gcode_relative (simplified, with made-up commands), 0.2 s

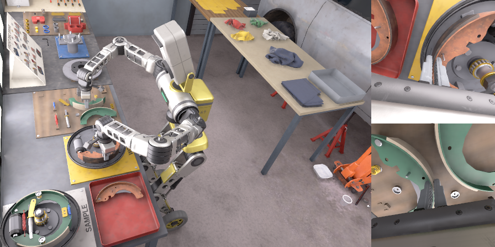R 447 -287 37, 0 0 -100, 13 99 0, 6. L 424 153 101, 0 0 -100, 18 -98 0, 6. Base. Camera 572 998 1165, -38 -62 -68, -91 36 18

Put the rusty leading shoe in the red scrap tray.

T1 G91 G1 X0.0 Y0.0 Z12.0 A0.0 B0.0 C0.0 S0.0
T2 G91 G1 X-0.1 Y0.1 Z18.5 A0.0 B0.0 C0.0 S0.3
